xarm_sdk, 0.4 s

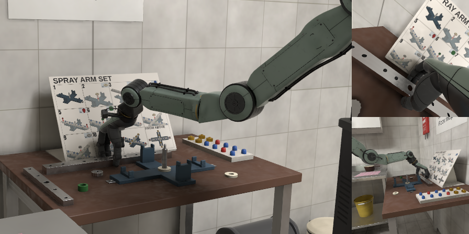R 612 542 20, 0 0 -100, 93 37 0, 50, tips 20 21 149, 30 91 150, 8 91 150, -13 48 80. Base. Camera -1057 664 487, 96 -19 -19, -19 -98 3
arm.set_servo_cartesian([611.9, 542.1, 19.7, 179.9, -0.1, 111.6])
arm.set_gripper_position(370)
arm.move_thumb(19.8, 21.5, 148.9)
arm.move_index(30.5, 90.6, 150.1)
arm.move_middle(8.1, 90.8, 149.9)
arm.move_ring(-13.0, 48.2, 80.0)
base.move(0.0, 0.0, 0.0)

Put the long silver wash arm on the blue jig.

arm.set_servo_cartesian([610.9, 541.7, 19.1, 179.9, -0.1, 111.6])
arm.set_gripper_position(335)
arm.move_thumb(19.8, 25.0, 148.9)
arm.move_index(30.5, 87.4, 150.1)
arm.move_middle(8.1, 87.4, 149.9)
arm.move_ring(-13.0, 48.3, 80.1)
